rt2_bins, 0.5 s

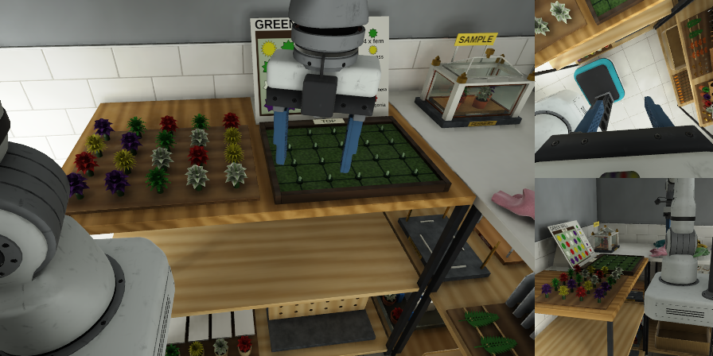R 133 -334 266, -1 0 -100, -28 -96 1, 68. Base. Camera -199 -246 499, 78 -7 -62, -8 -100 2

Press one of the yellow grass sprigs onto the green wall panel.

0 218 151 119 127 127 102 96 128 128 128
